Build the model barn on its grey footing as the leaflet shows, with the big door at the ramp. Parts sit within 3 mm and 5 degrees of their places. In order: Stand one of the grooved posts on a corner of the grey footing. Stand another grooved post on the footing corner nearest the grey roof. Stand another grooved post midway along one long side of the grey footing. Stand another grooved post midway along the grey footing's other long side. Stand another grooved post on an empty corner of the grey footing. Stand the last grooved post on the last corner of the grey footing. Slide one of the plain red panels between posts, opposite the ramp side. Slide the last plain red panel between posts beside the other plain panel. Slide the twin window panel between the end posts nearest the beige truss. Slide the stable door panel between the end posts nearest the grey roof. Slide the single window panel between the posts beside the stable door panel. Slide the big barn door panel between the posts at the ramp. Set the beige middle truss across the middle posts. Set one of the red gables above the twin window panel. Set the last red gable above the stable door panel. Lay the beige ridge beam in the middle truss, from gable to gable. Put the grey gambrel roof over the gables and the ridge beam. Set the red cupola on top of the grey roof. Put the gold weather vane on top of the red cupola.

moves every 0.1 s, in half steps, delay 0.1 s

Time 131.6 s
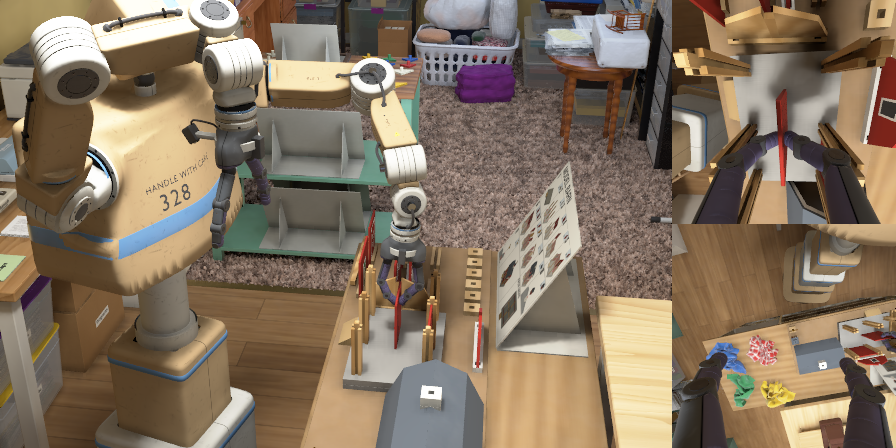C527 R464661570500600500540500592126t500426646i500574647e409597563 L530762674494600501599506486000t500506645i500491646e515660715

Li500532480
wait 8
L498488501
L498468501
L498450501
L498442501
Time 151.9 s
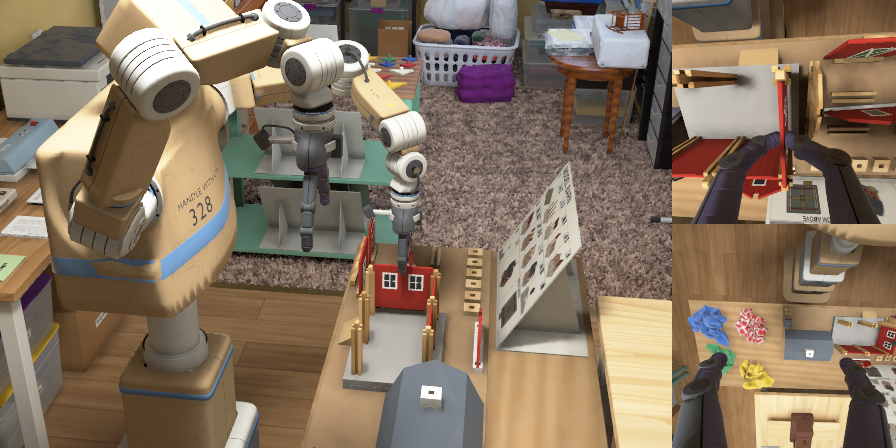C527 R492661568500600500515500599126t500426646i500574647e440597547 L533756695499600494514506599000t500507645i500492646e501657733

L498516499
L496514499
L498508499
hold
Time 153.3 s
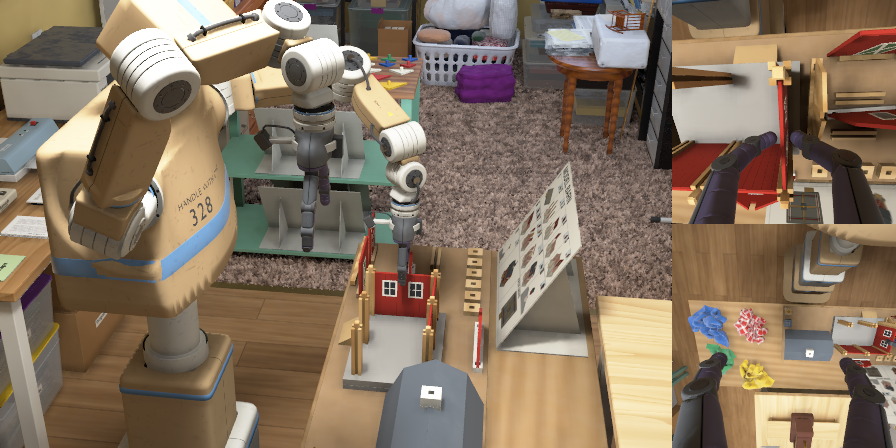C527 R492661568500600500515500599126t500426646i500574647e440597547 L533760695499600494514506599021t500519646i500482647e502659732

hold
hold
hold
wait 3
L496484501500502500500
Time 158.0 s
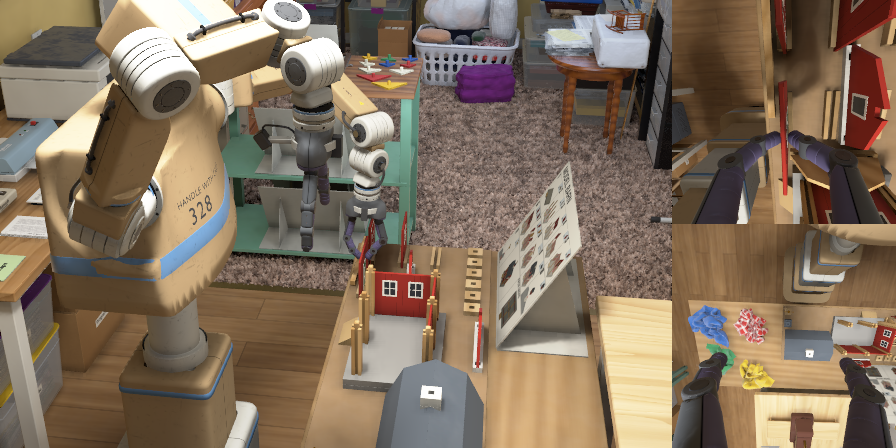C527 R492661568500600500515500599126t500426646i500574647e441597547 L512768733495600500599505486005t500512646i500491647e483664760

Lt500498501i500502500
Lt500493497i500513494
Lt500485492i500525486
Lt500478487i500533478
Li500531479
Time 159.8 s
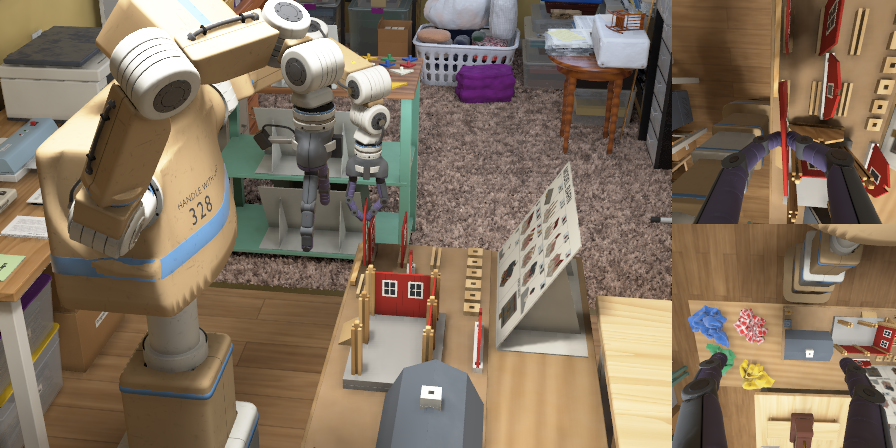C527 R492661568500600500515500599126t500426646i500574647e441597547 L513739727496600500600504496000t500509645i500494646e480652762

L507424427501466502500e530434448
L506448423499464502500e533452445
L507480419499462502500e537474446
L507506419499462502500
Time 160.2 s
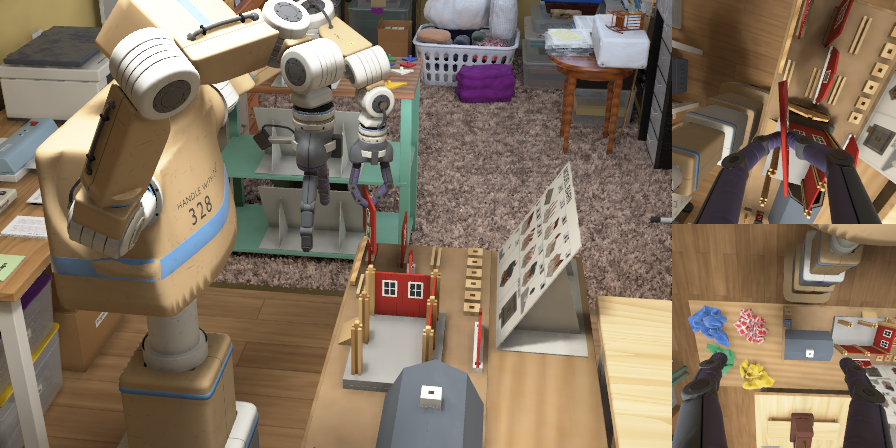C527 R492661568500600500515500599126t500426646i500574647e441597547 L515725712495600499598505521000t500509645i500494646e485638753

L509512421499462502500
L509506421498462499500
L507502419498460499500
L507498421498462499500
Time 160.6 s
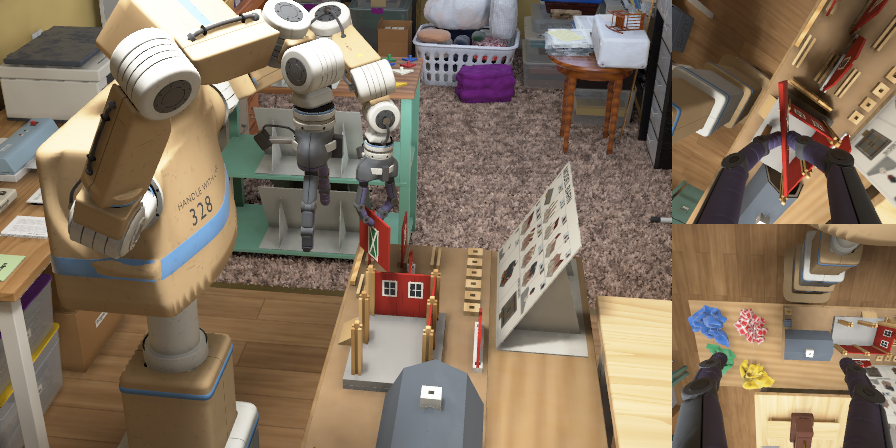C527 R492661568500600500515500599126t500426646i500574647e440597547 L517728695495600498587506548000t500509645i500494646e494638740

L507496421498462499500
L509496421498462499500
L508498423500462500500
L507498421500462500500
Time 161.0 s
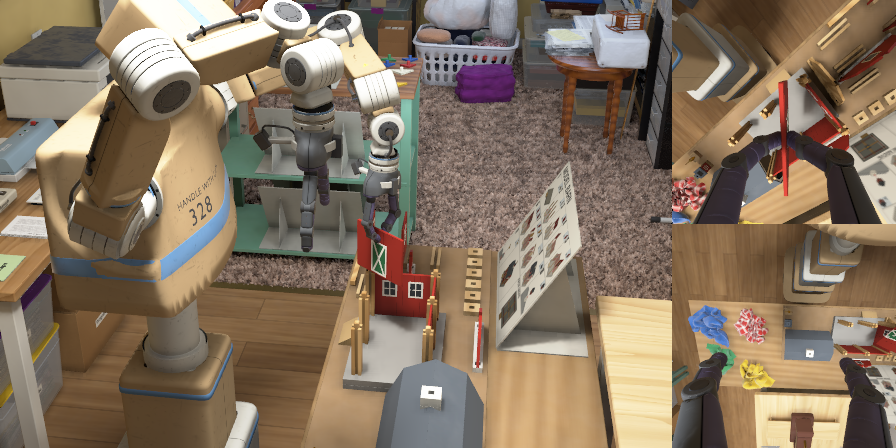C527 R492661568500600500515500599126t500426646i500574647e440597547 L520728677495600496570506571000t500509645i500494646e500639728

L506496423498462499500e512500431
L508494423499462498500
L508490423501462498500e503494426
L508490423498462499500e499496425
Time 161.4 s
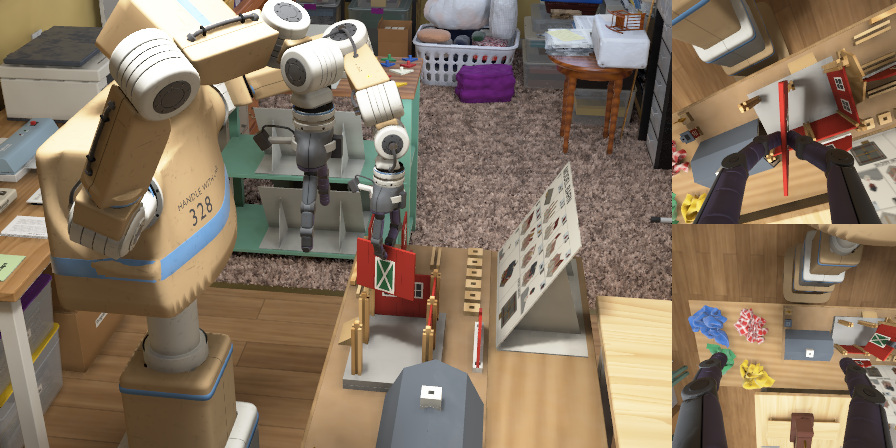C527 R492661568500600500515500599126t500426646i500574647e440597547 L522727658497600495543505590000t500509645i500494646e503639708

L508490423498462499500e497502426
L507494427498464499500
L505504441498472499500
L503514461501480498500
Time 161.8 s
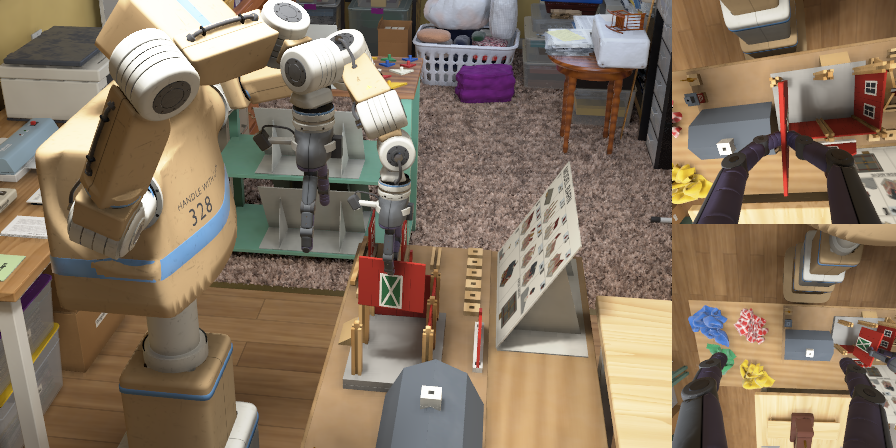C527 R492661568500600500515500599126t500426646i500574647e440597547 L524726644498600494521506598000t500509645i500494646e503640696

L501514482
L499510498
L497506503498500499500
L497502503
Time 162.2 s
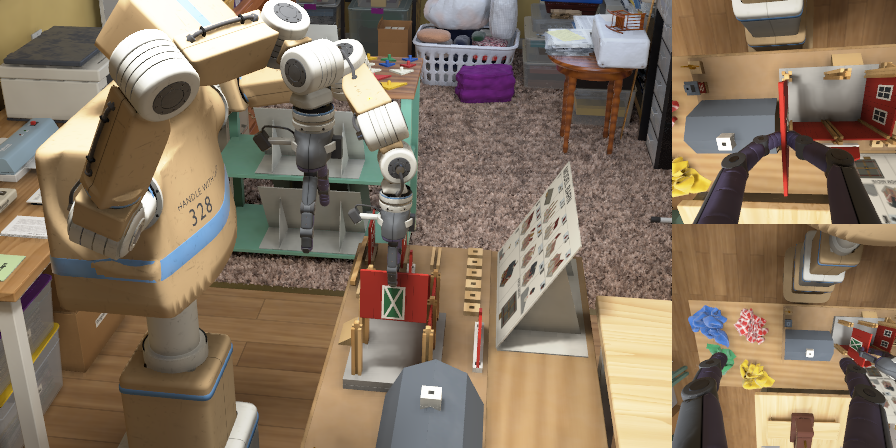C527 R492661568500600500515500599126t500426646i500574647e440597547 L525729640499600495514505599000t500509645i500494646e502643690

hold
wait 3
L497498503
L496498505
L498498506
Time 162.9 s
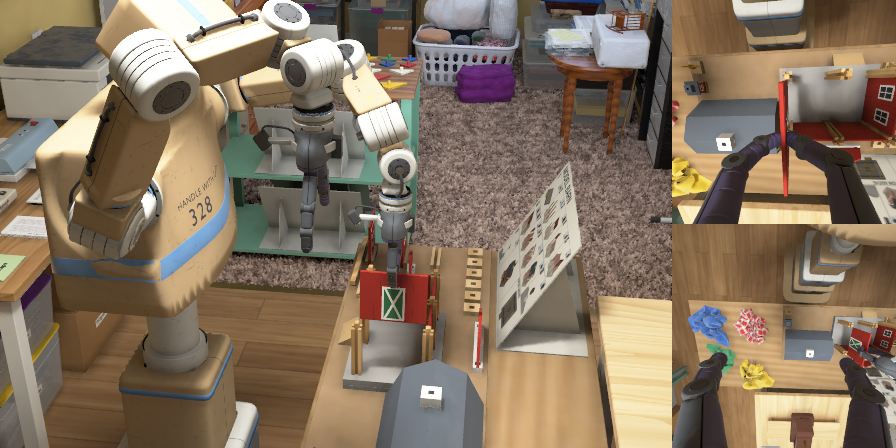C527 R492661568500600500515500599126t500426646i500574647e440597547 L525730640499600494514506599000t500509645i500494646e502644691

hold
L497498503
hold
hold
L498500501
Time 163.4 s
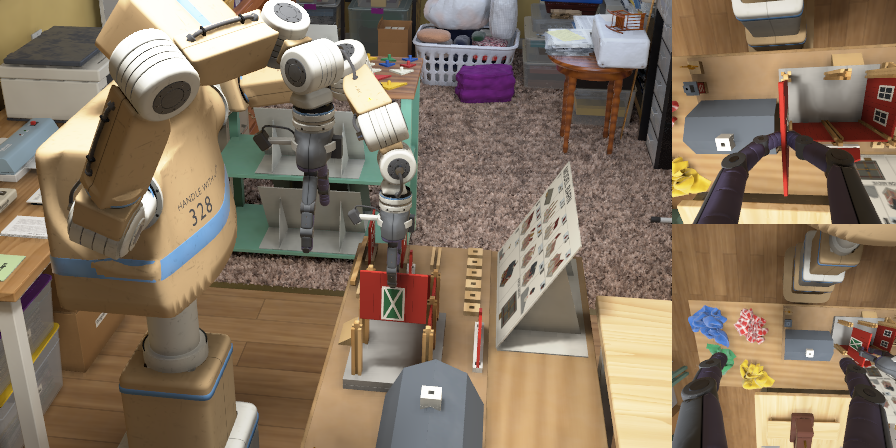C527 R492661568500600500515500599126t500426646i500574647e440597547 L525730640499600494515506599000t500509645i500494646e502644691

L496506501501500498500
L496512501
L496514501
L498516501
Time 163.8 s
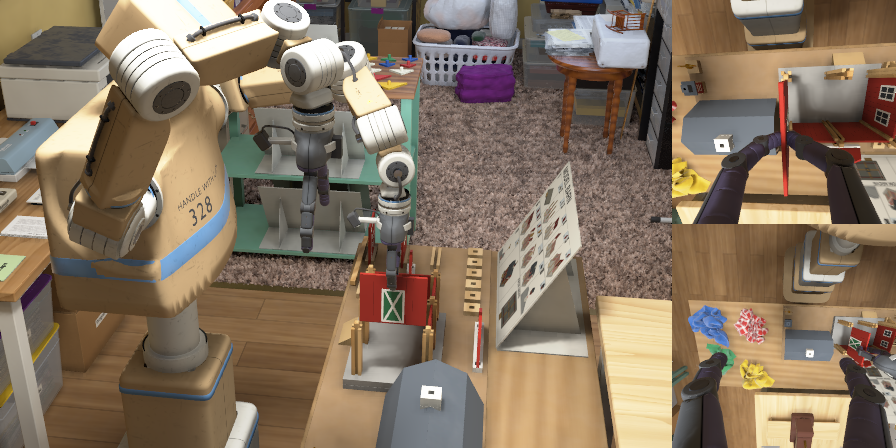C527 R492661568500600500515500599126t500426646i500574647e440597547 L525732640500600494515506599000t500509645i500494646e503645690

L497516503
L497516503
L497514503
L498508501
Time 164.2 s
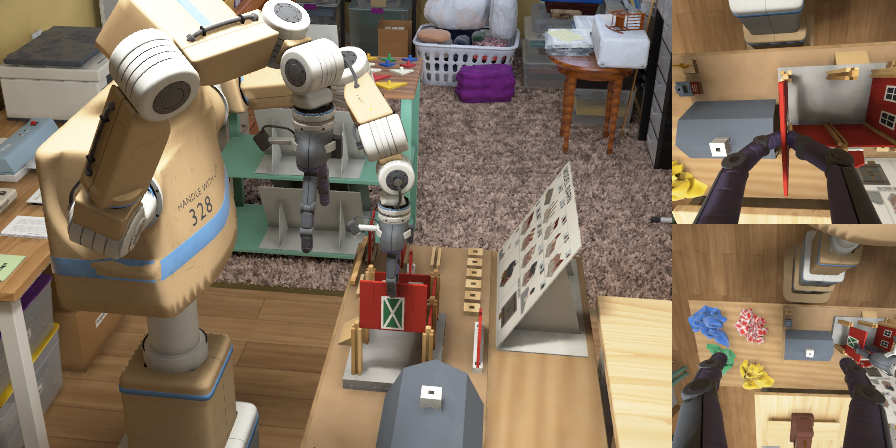C527 R492661568500600500515500599126t500426646i500574647e440597547 L525736640500600495515505599000t500509645i500494646e503648690

hold
hold
hold
L497516503
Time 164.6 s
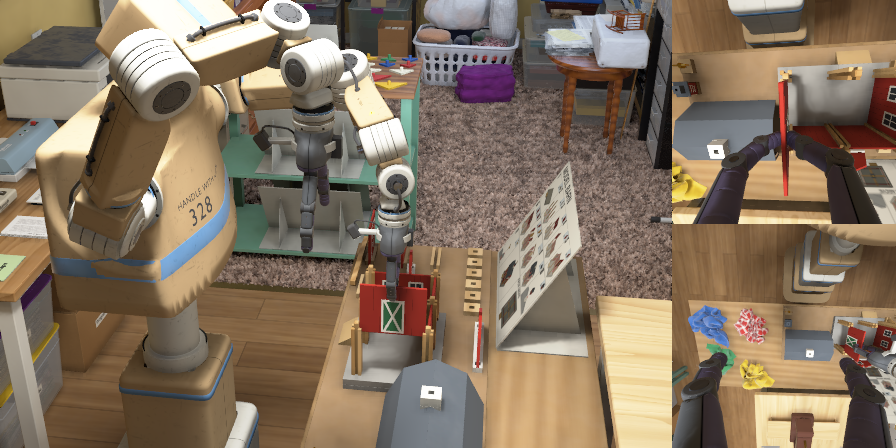C527 R492661568500600500515500599126t500426646i500574647e440597547 L525737640500600495515505599000t500509645i500494646e503648690

L497536503
L497546503
L498546501498498499500
L498550501
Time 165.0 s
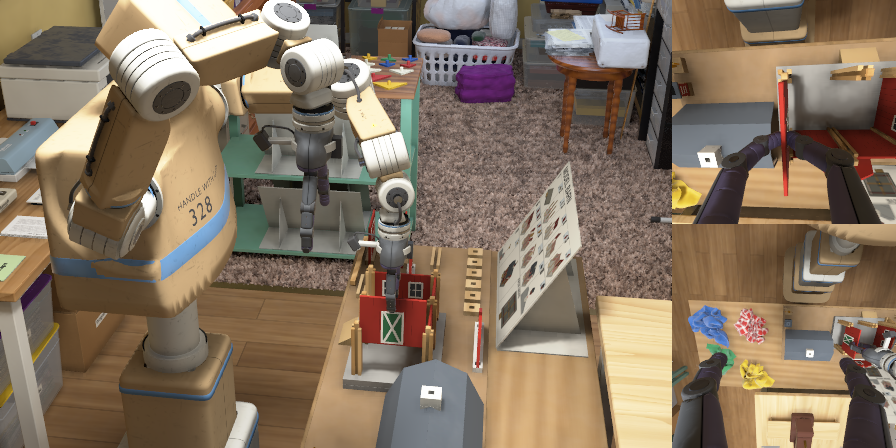C527 R492661568500600500515500599126t500426646i500574647e440597547 L525745640499600494514506599000t500509645i500494646e504653689

L497550503
L498548501
L497542503
L498534501
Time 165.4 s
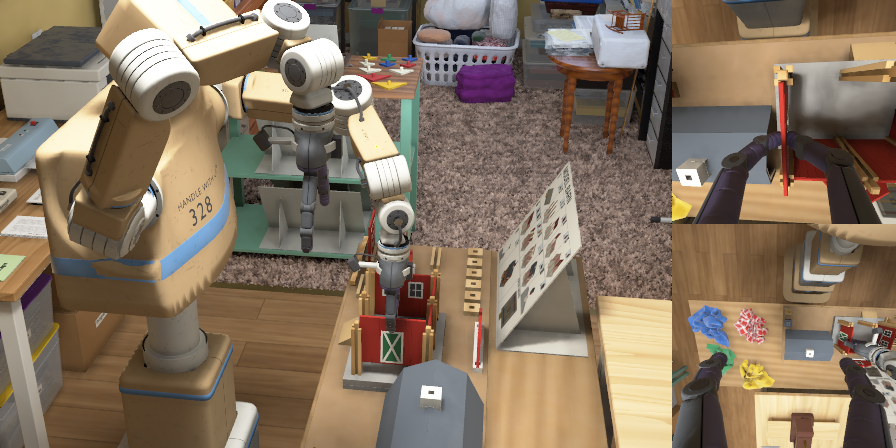C527 R492661568500600500515500599126t500426646i500574647e440597547 L525756640499600494514506599000t500509645i500494646e504660688

L498524501
L498516501
L497514503e498506493
L497508503
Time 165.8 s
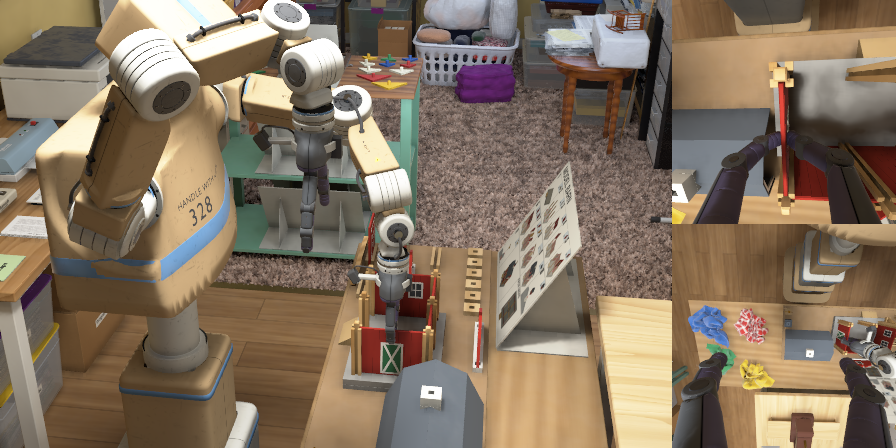C527 R492661568500600500515500599126t500426646i500574647e440597547 L524762640499600494514506599000t500509645i500494646e503665687

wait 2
Lt500484492i500525486
Lt500494497i500509496
Lt500501500i500499500
Lt500503500i500497500
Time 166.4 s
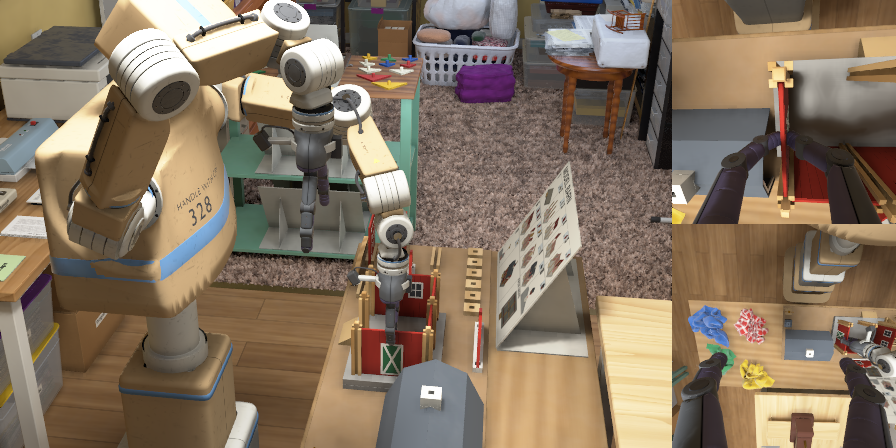C527 R492661568500600500515500599126t500426646i500574647e440597547 L524762640500600494514506599000t500509645i500493646e503665686

Lt500505500i500496500
Lt500517500i500483499
Lt500515501i500484500
Lt500508501i500489500
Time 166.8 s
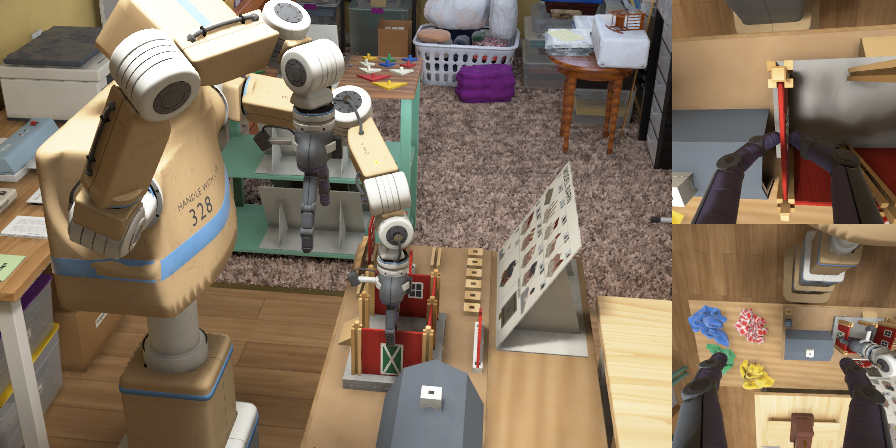C527 R492661568500600500515500599126t500426646i500574647e440597547 L524763640500600494514506599013t500517645i500487646e503665686

hold
hold
hold
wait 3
L498494501
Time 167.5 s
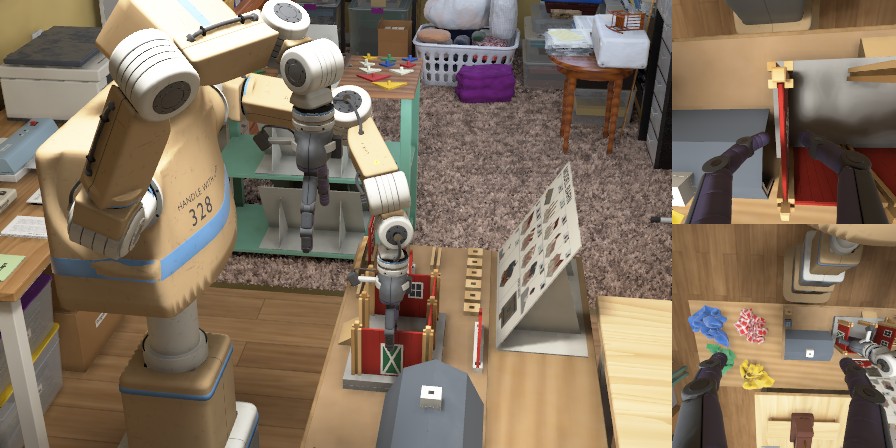C527 R492661568500600500515500599126t500426646i500574647e440597547 L524763640500600494514506599032t500525646i500476646e503665686

L498476501
L499456504
L499444512500504500500
L500440523500508500500
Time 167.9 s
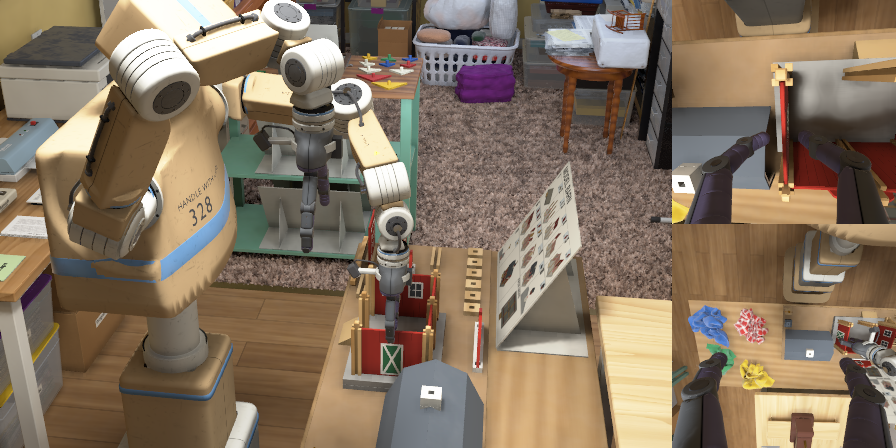C527 R492661568500600500515500599126t500426646i500574647e440597547 L525757640500600494514506599032t500525646i500476646e504662688

L502452549500516500500
L505470574502526501500
L508488594502532501500
L507502602499534502500e503484576
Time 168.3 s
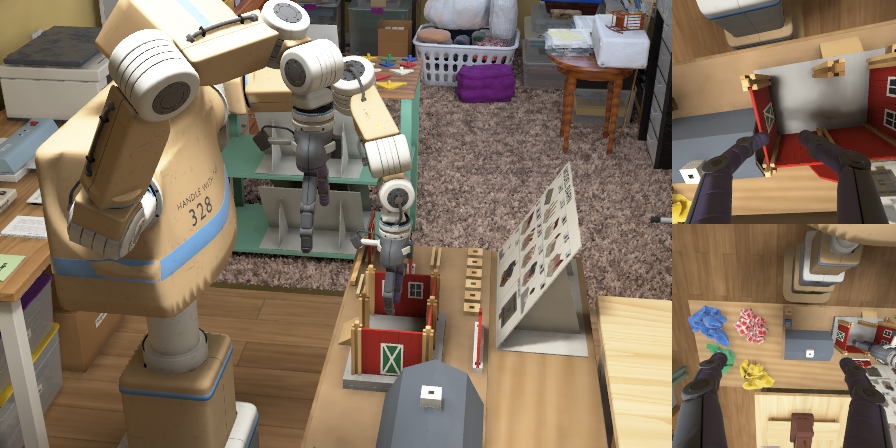C527 R492661568500600500515500599126t500426646i500574647e440597547 L526749652500600494529506596032t500525646i500476646e505654698

L508510607499536502500
L507510604500536500500
L507508602502536501500
L507508604502536501500e488506567
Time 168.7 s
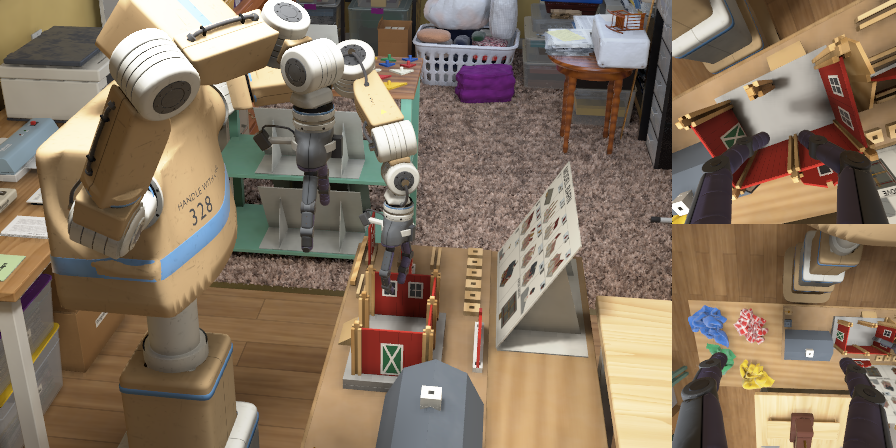C527 R492661568500600500515500599126t500426646i500574647e440597547 L528751675498600494553506585032t500525646i500476646e505651716

L507508602500536500500e485516573
L509508605500538500500e481516570
L509506605502538499500e479514563
L507506602502536499500e477518556
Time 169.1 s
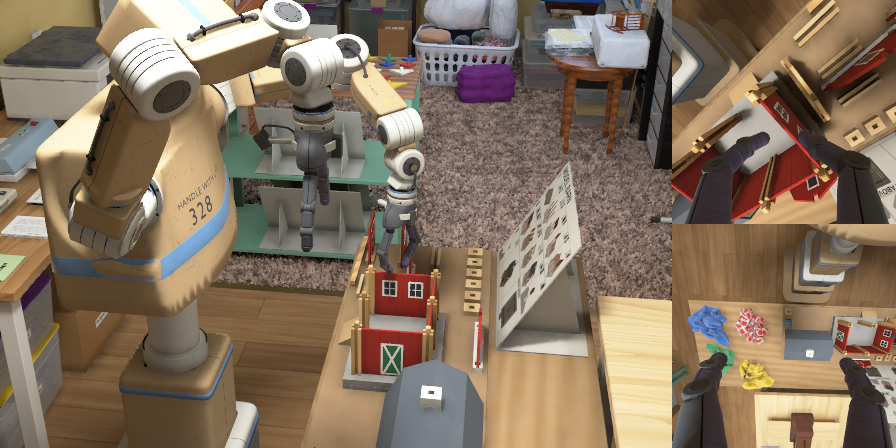C527 R492661568500600500515500599126t500426646i500574647e440597547 L530753697496600495574506567032t500525646i500476646e502653732

L507506598500536500500e478520548
L508506600500536500500e479512544
L508506600502536499500e481512536
L507506602502536499500e481516530
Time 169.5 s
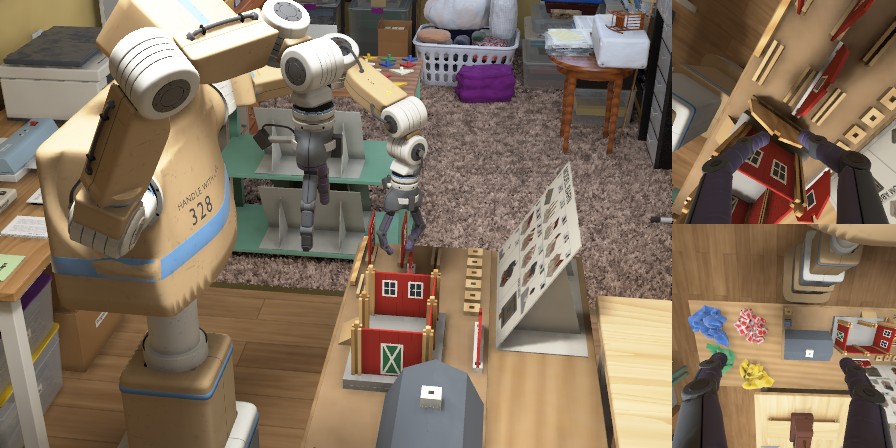C527 R492661568500600500515500599126t500426646i500574647e440597547 L532755722495600497591506541032t500525646i500476646e495657747

L508504600502536499500e484518526
L507506602502538499500
L508506600501538498500
L510504601501538498500e497518503
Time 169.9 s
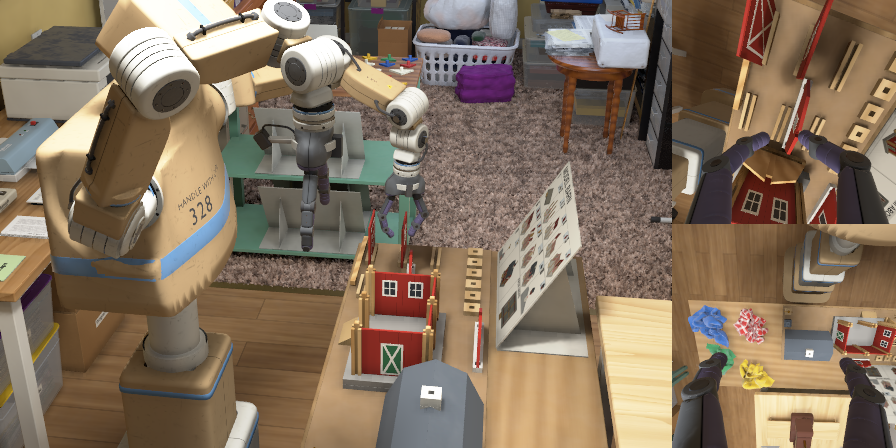C527 R492661568500600500515500599126t500426646i500574647e440597547 L534757742494600498598506519032t500525646i500476646e492659751

L508504598502536499500e502530494
L505506595502534499500e508534486
L503504574502528499500
L502500551502520499500
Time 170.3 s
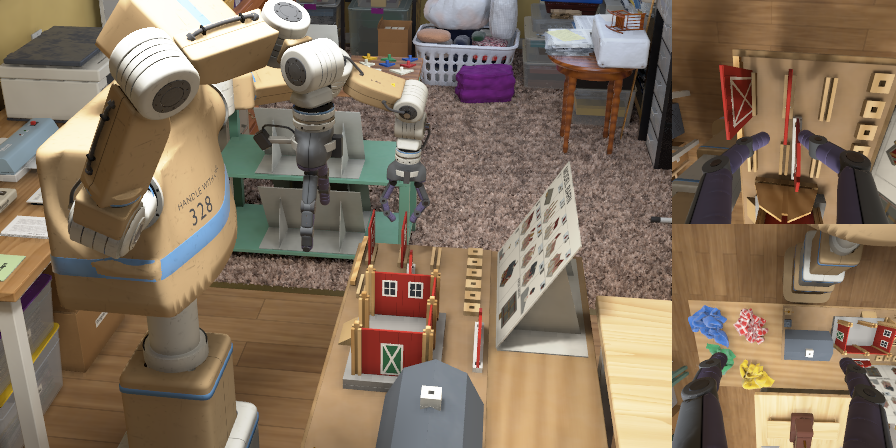C527 R492661568500600500515500599126t500426646i500574647e440597547 L536759765494600500599506491032t500525646i500476646e492665750

L500498527502512499500
hold
L496496499
hold
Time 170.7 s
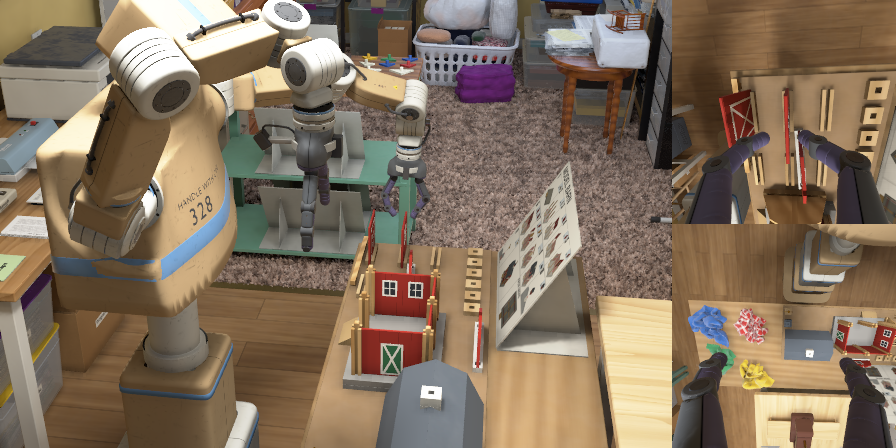C527 R492661568500600500515500599126t500426646i500574647e440597547 L537759769495600501599505486032t500525646i500476646e493667749

hold
hold
L495496494
L494494492
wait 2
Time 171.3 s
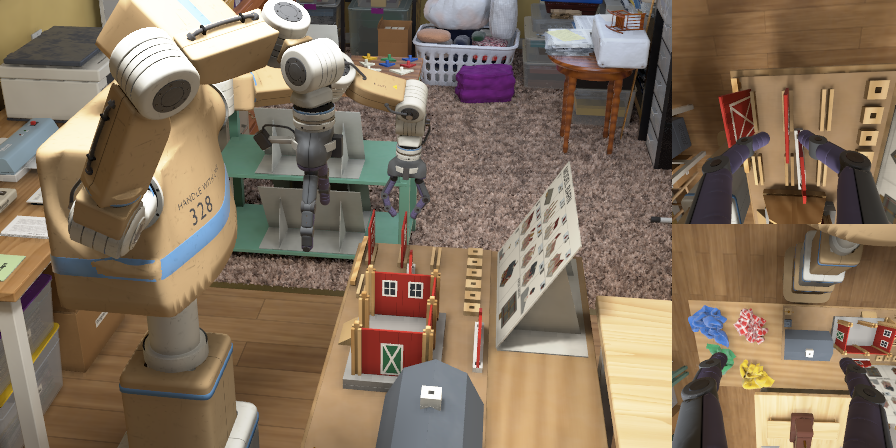C527 R492661568500600500515500599126t500426646i500574647e440597547 L537759768495600501599505486032t500525646i500476646e493666749

hold
L499514498t500495500i500504500
L501532498
L501538498t500495500i500504500
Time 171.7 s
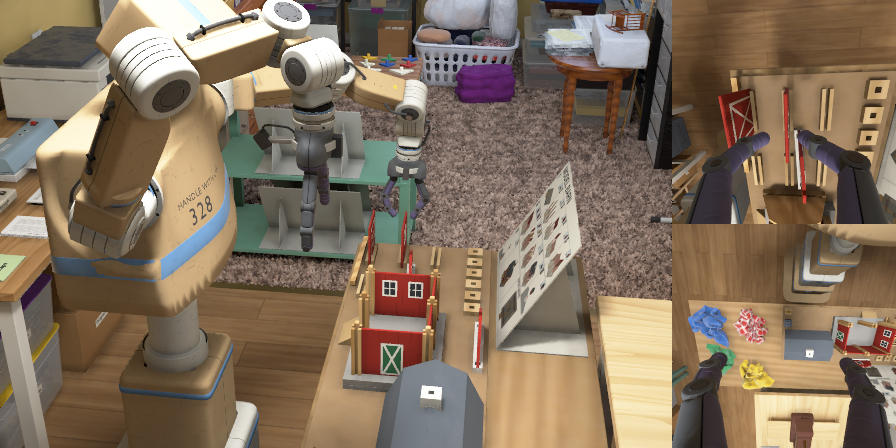C527 R492661568500600500515500599126t500426646i500574647e440597547 L537762768495600501599505486028t500522646i500477646e494669747

L499534498500500500500t500495500i500504500
L497520497t500495500i500504500
Lt500495500i500504500
Lt500495500i500504500
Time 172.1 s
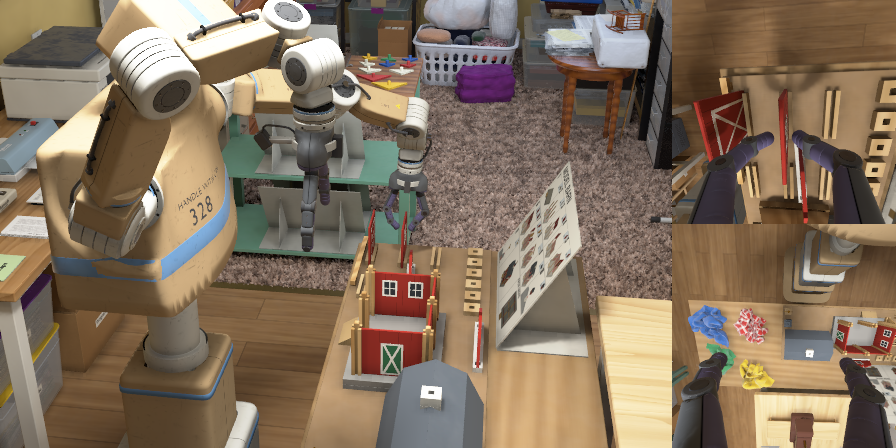C527 R492661568500600500515500599126t500426646i500574647e440597547 L538768768494600501599506486018t500516646i500481646e495675743

Lt500495500i500504500
Lt500495500i500504500
Lt500495500i500504500
Lt500495500i500504500
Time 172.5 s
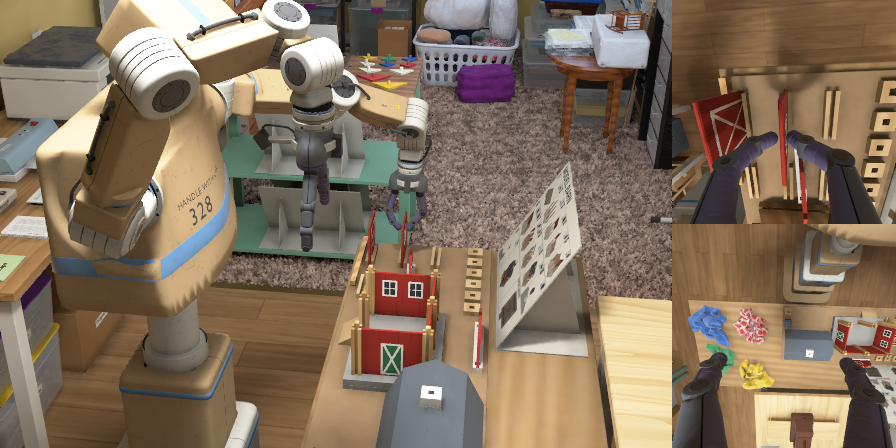C527 R492661568500600500515500599126t500426646i500574647e440597547 L538768768495600501599505486008t500510646i500486646e495675743

Lt500496500i500504500
Lt500496498i500505498
Lt500488493i500518491
Lt500481488i500529483
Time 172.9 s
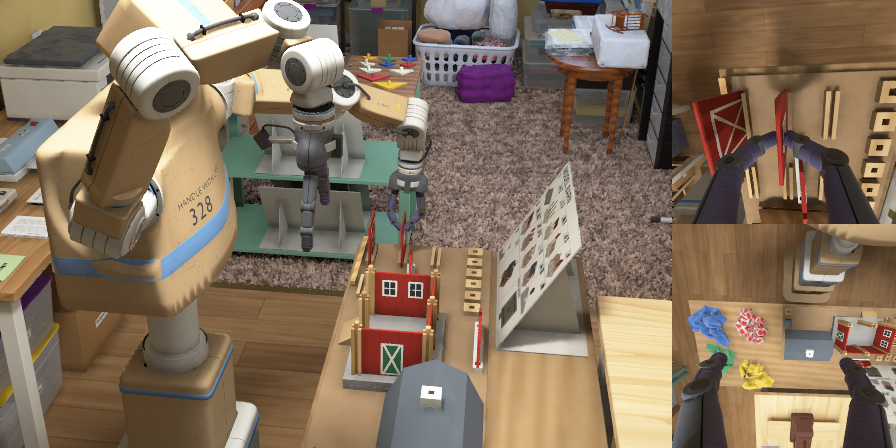C527 R492661568500600500515500599126t500426646i500574647e440597547 L538768768495600501599505486002t500507646i500488647e495675743

Lt500479487i500532480
Li500532481
L495492496
L495472496
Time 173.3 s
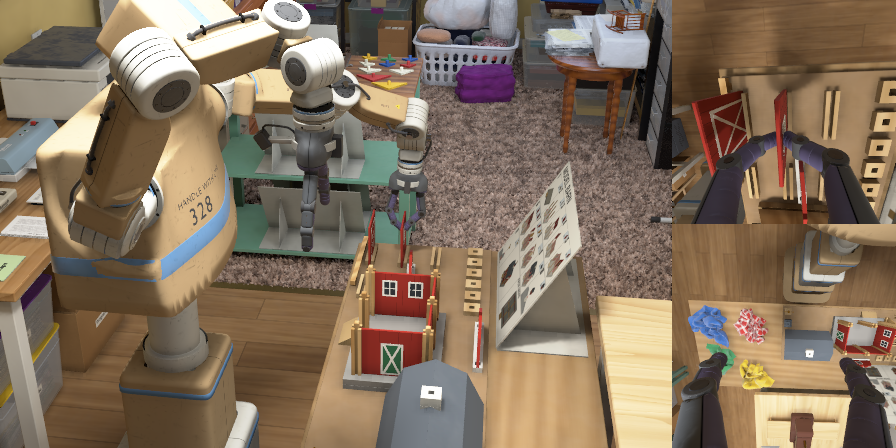C527 R492661568500600500515500599126t500426646i500574647e440597547 L538768768495600501599506486000t500505645i500490646e495675743

L494452498
L493440494
L491434487
L486432469
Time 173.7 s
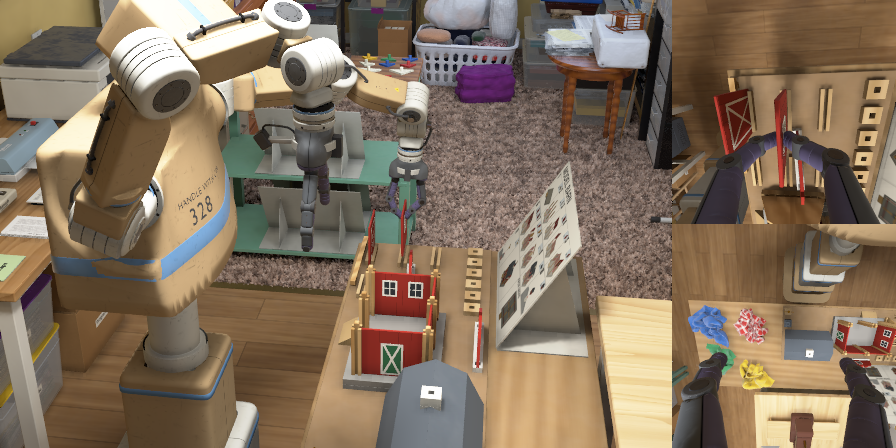C527 R492661568500600500515500599126t500426646i500574647e440597547 L538757768495600501599505486000t500505645i500490646e493665749

L482434449
L476446426499500502500
L473454407
L472460398e495472503
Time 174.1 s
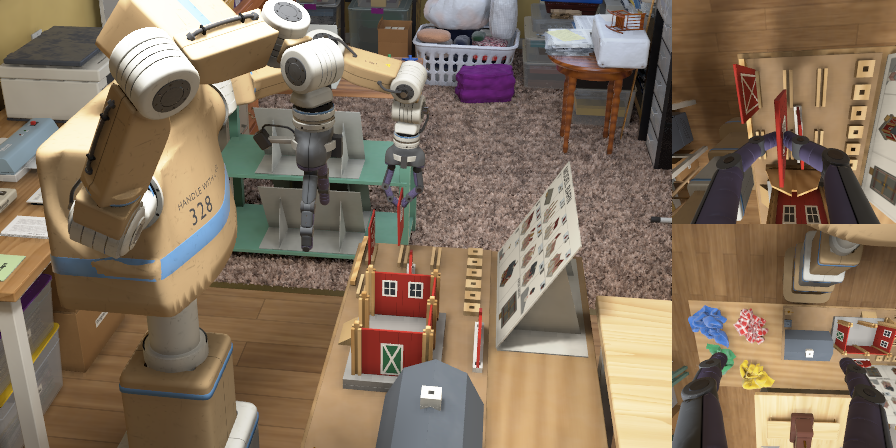C527 R492661568500600500515500599126t500426646i500574647e440597547 L534746755495600501599505486000t500505645i500490646e488657755

L470464395e505474491
L470464391e512468481
L470466395e516468475
L469464393e521464464
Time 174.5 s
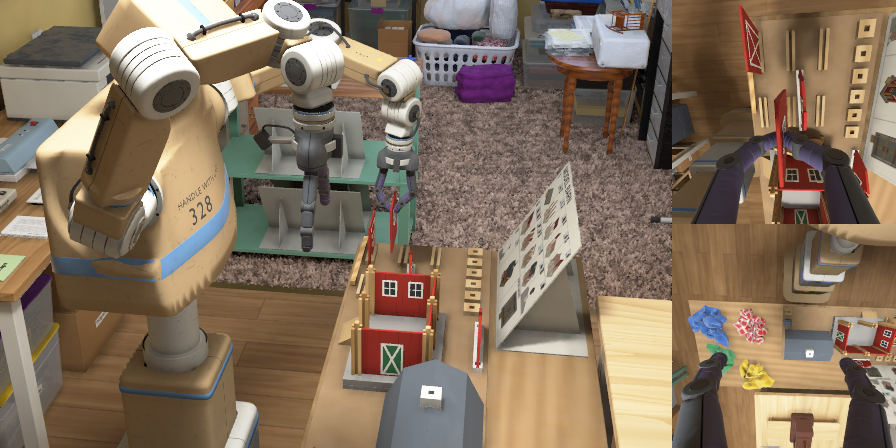C527 R492661568500600500515500599126t500426646i500574647e440597547 L528738731495600501599505486000t500505645i500490646e488649754

L469464395e525466457
L470462397e525462451
L470460395e528464441
L470464395e526470439
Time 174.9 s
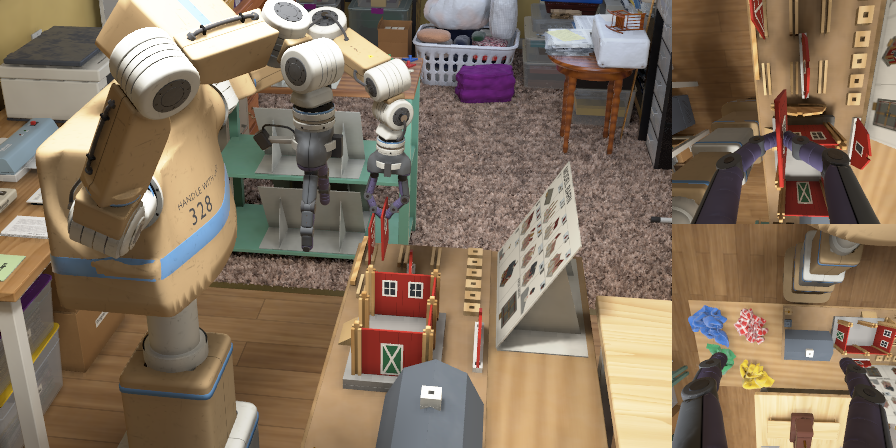C527 R492661568500600500515500599126t500426646i500574647e440597547 L523730709495600502599505486000t500505645i500490646e493641745

L472470391e527468429
L470486395e527476424
L471498393
L471500393
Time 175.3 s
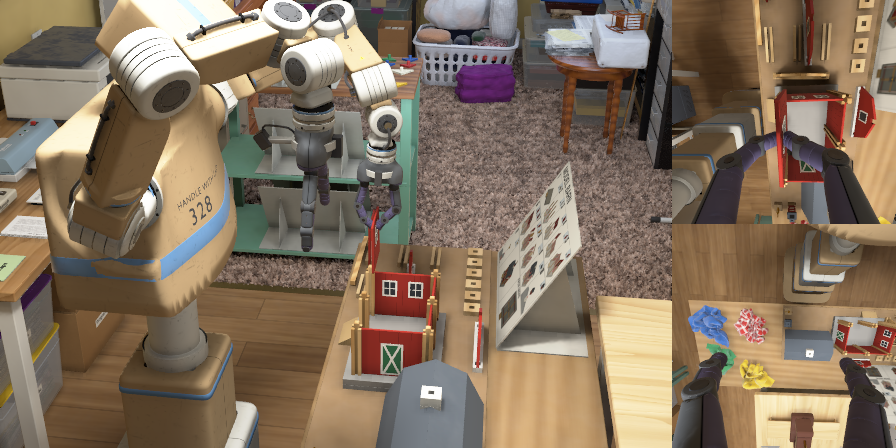C527 R492661568500600500515500599126t500426646i500574647e440597547 L517727685495600501599505486000t500505645i500490646e498636729

L471498393499500502500
L469496393
L471496402498500501500
L477500424
